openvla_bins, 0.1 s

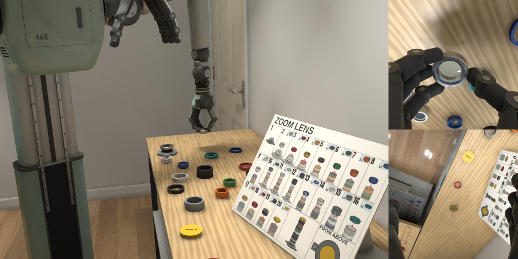R -112 -206 908, 4 97 24, 77 -19 61, 126, tips 0 -75 145, 23 74 147, 0 74 147, -23 74 147. L 42 -7 1716, 5 97 24, 88 8 -47, 37, tips 0 24 144, 23 -21 145, 0 -31 147, -23 -18 145. Base. Camera 1363, -5 -97 -24

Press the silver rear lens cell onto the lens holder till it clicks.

128 128 128 128 128 128 255 128 128 128 128 128 128 128 128 128 128 128 128 106 128 124 128 128 128 44 128 128 128 128 128 128 128 128 128 128 128 128 128 128 128
